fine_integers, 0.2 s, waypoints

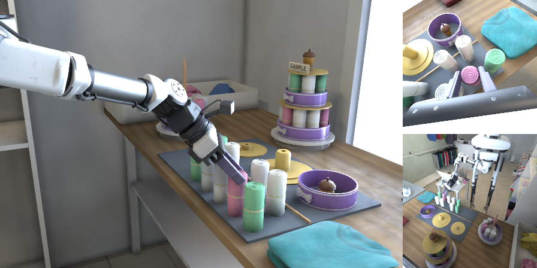R 599 -423 105, 50 -43 -75, -64 -77 1, 40. Base. Camera 33 -964 449, 62 72 -31, 76 -65 0
59935,-42350,10501,25597,-9275,9689,4019,0,0,0

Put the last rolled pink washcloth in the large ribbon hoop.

59934,-42350,12102,25600,-9277,9694,3021,4,-1,0
